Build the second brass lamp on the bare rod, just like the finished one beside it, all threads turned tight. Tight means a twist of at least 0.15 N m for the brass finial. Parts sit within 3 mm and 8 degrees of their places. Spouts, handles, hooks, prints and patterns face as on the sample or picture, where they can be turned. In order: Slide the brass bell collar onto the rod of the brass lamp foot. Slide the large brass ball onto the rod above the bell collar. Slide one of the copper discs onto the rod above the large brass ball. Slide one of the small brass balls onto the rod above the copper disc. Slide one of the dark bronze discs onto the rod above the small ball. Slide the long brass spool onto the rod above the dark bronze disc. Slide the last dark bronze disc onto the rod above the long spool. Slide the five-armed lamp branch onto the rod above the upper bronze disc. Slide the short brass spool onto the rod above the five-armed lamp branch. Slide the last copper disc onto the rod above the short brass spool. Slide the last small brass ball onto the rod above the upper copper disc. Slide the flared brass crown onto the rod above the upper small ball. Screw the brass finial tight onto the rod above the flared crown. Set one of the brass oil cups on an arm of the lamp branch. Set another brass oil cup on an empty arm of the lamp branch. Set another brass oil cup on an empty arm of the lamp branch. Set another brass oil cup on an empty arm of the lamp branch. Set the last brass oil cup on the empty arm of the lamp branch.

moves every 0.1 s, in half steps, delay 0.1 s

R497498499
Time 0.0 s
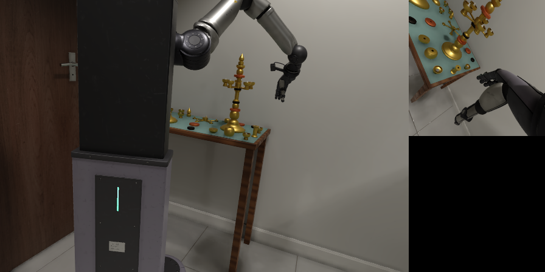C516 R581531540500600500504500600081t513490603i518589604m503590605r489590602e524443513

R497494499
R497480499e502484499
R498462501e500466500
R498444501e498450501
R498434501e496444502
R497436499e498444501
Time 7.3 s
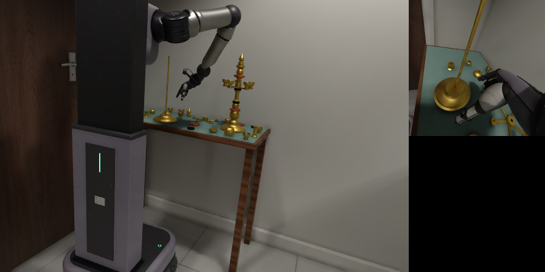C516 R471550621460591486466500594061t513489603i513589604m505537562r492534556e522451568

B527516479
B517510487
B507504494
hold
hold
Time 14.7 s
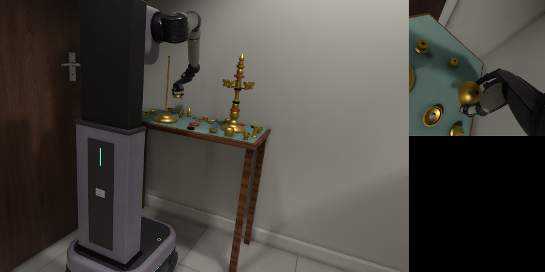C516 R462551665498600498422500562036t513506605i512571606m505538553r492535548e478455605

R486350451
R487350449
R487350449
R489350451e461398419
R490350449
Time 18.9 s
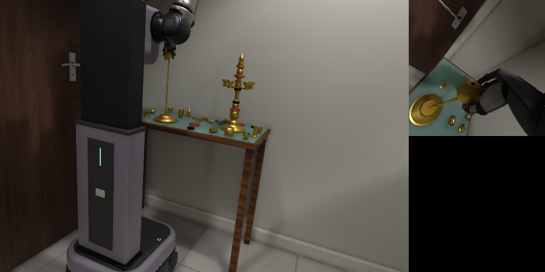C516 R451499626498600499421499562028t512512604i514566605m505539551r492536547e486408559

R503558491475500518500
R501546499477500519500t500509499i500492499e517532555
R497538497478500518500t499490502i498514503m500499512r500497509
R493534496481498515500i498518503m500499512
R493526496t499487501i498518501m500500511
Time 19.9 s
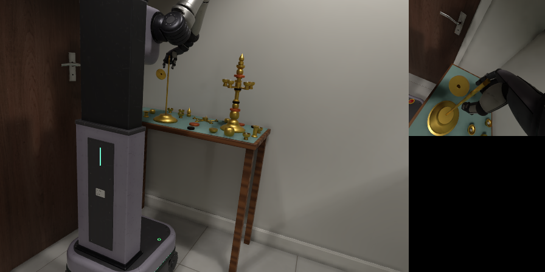C516 R452511625483596478421500562031t512512605i512573606m505537567r492533556e491417572

Ri500494500m500499496
hold
Ri500498500
hold
hold
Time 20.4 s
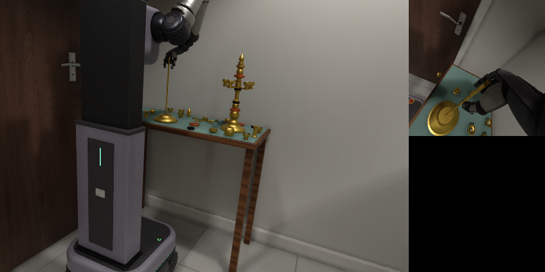C516 R452511625483596479421500562026t513513605i512566605m505537563r492533556e491417572

hold
hold
hold
hold
hold
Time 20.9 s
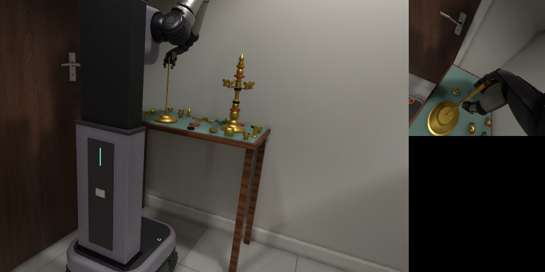C516 R452511625483596479421500562025t513513605i513566605m505537562r492533556e491417572

hold
R497496500t500499500i500501500
R499478499t500491500i500509500
R499458499t500490500i500510500
R499442499
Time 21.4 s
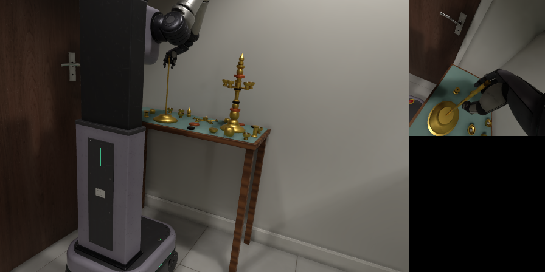C516 R452511625483596479421500562028t512511605i513568606m505537562r492533556e491416572

R497432500
R497428500e475472460
R497426500e476474458
R499432499e480478462
R500442500e482484469
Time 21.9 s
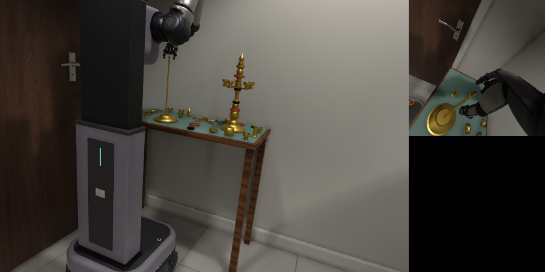C516 R452498625483596479421500562040t512503605i513575606m505537562r492533556e486410565

R500460500
hold
hold
hold
hold
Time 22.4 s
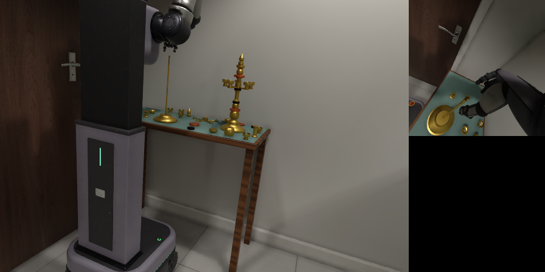C516 R452490625483596479421500562040t512503605i513575605m505537562r492533556e483408560

E502500
E515503
E541509
E573516
E605522
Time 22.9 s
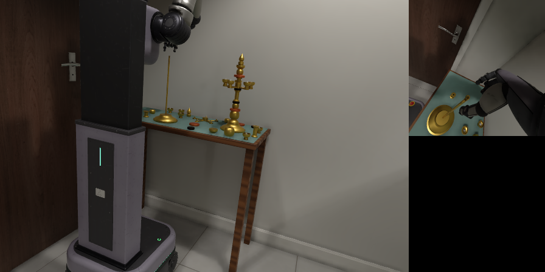C516 R452490625483596479421500562040t512503605i513575605m505537562r492533556e483408560

E630527
E646530
E651531
E646530
E629527
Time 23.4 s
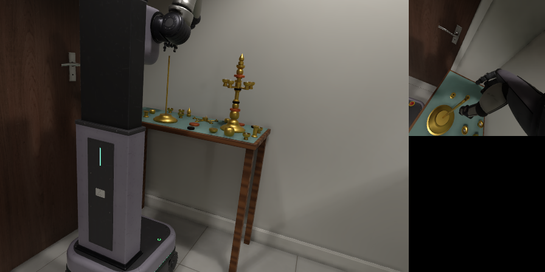C516 R452490625483596479421500562040t512503605i513575605m505537562r492533556e483408560

E603522
E569515
hold
hold
hold
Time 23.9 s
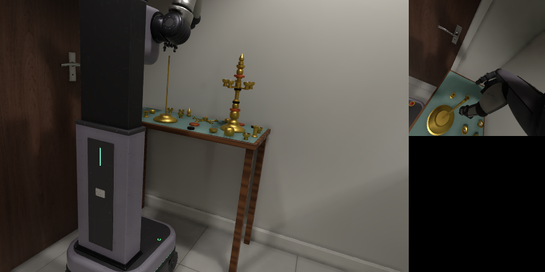C516 R452490625483596479421500562040t512503605i513575605m505537562r492533556e483408560

hold
hold
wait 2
B495500500
B483500500
R496498496 B468500500
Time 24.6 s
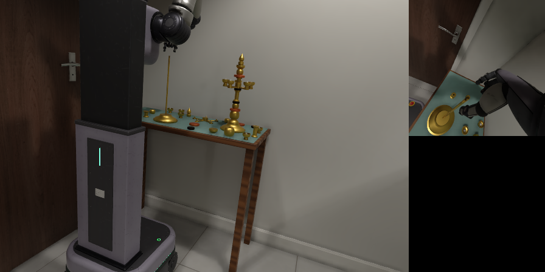C516 R452491624483596478421500562040t512503605i513575605m505537562r492533556e483408560

B457500500
B455500500
B463500500
B478500500
B491502503
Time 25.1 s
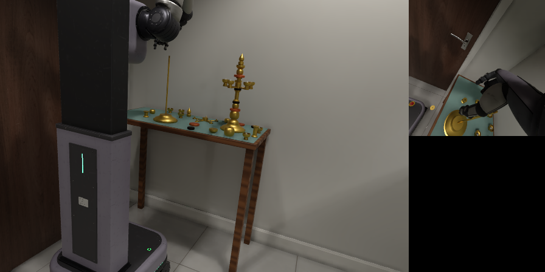C516 R442489602484596479421500562040t512503605i513575605m505537562r492533556e475408541

B492506511
B483513522
B471520533
B461526542
B454530550
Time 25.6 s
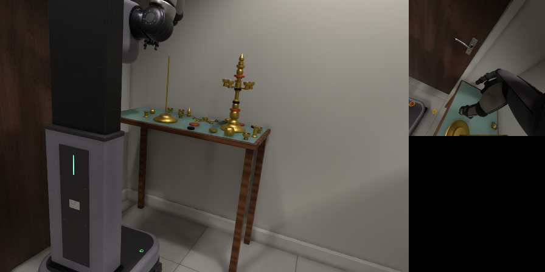C516 R427490600485596477417500555040t512503605i513575605m505537562r492533556e465408538

B449533556
B446534559
B445534559
B447533558
B451530554
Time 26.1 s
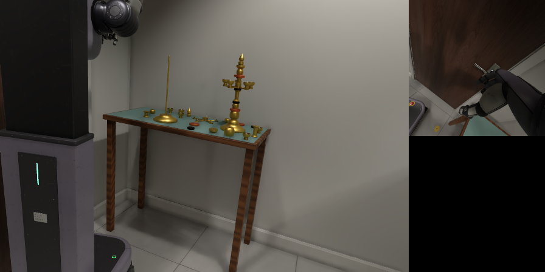C516 R381490580490596475407500536040t512503605i513575605m505537562r492533556e434408529

B458527547
B466523539
B474517529
B484510518
hold
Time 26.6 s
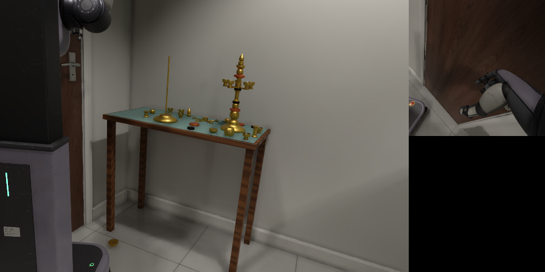C516 R353490560495596474402500522040t512503605i513575605m505537562r492533556e411408517

hold
hold
hold
hold
hold
